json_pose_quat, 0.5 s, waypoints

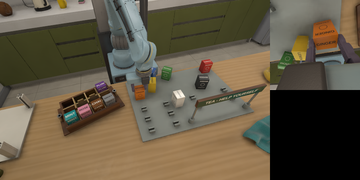R 446 33 75, 0 0 -100, -6 -100 0, 46. Base. Camera 899 -95 555, -68 13 -72, 24 97 -6
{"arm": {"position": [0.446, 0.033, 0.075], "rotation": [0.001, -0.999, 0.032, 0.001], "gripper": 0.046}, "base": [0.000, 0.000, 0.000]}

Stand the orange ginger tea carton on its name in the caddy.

{"arm": {"position": [0.446, 0.031, 0.101], "rotation": [0.000, -0.999, 0.032, 0.004], "gripper": 0.044}, "base": [0.000, -0.001, 0.000]}
